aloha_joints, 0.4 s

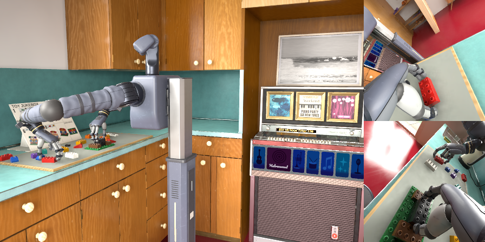R joints 94 32 -110 114 97 -36 -15, 402 9 62, -1 1 -100, -1 100 1, 58, tips 15 11 124, 24 84 125, 6 84 125, -10 43 56, -22 42 51. L joints 71 62 -82 88 107 -108 -135, 410 375 35, 0 0 -100, 95 30 0, 75, tips 15 -2 124, 23 -92 125, 7 -92 125, -10 -40 66, -22 -39 59. Torso joints 743. Base. Camera -809 1490 413, 42 -90 -13, -91 -42 -1
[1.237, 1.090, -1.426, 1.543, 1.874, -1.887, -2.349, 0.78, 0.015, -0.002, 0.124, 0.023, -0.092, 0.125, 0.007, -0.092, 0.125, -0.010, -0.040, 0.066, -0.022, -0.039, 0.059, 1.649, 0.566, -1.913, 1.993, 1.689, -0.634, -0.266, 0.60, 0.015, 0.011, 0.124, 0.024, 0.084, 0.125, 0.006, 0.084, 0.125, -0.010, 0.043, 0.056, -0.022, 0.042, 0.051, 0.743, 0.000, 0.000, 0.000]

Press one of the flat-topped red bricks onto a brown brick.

[1.237, 1.090, -1.426, 1.542, 1.873, -1.887, -2.350, 0.66, 0.015, -0.007, 0.124, 0.023, -0.085, 0.125, 0.006, -0.088, 0.125, -0.010, -0.040, 0.065, -0.021, -0.039, 0.059, 1.638, 0.563, -1.914, 1.986, 1.691, -0.634, -0.283, 0.45, 0.018, 0.049, 0.115, 0.023, 0.065, 0.123, 0.006, 0.066, 0.121, -0.010, 0.043, 0.056, -0.022, 0.042, 0.051, 0.743, 0.000, 0.000, 0.000]
